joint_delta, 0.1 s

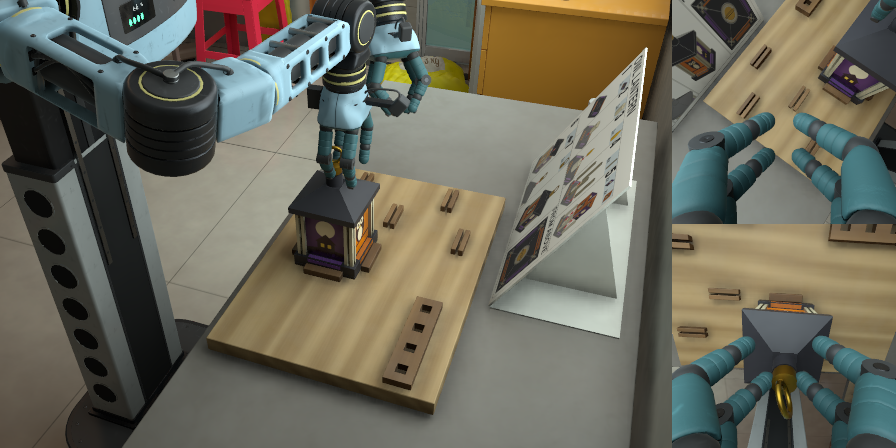R joints 78 18 -88 99 -102 90 -12, 410 3 201, 0 0 -100, 6 -100 0, 48, tips 19 -32 131, 19 32 131, -19 17 132, -19 -17 132. L joints 77 78 -95 126 -99 47 -98, 432 203 198, 29 -41 -87, -82 -57 0, 15, tips 19 15 131, 19 -15 131, -19 -16 131, -19 15 131. Torso joints 757. Base. Camera 736 -826 798, -30 72 -62, 93 36 -3

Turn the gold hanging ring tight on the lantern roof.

R468524529527475522860499t500500500i500500500m500485495r500515495 L499500499500499499500501t500500500i500500500m500500500r500501500 T501 B500500500
